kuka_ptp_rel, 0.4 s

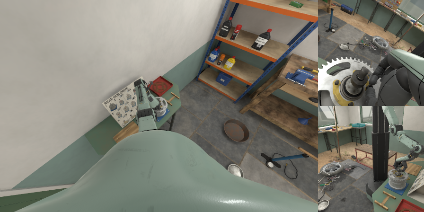R joints -10 39 43 -23 -113 153, 619 -5 143, 8 -11 -99, -80 -60 1, 1, tips 23 41 129, 25 69 131, 8 54 77, -13 51 68. Torso joints 827. Base. Head -3 58. Camera 99 -4 992, 53 -3 -85, -5 -100 0

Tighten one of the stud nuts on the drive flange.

PTP_REL {A1 -1.70, A2 -6.73, A3 12.84, A4 -6.93, A5 0.51, A6 -14.76}
GRIP(1.9)
SET_thumb({thumb_x -0.9, thumb_y -8.0, thumb_z 3.1})
SET_index({index_x -1.6, index_y 8.0, index_z 4.0})
SET_middle({middle_x 0.0, middle_y -1.1, middle_z 2.4})
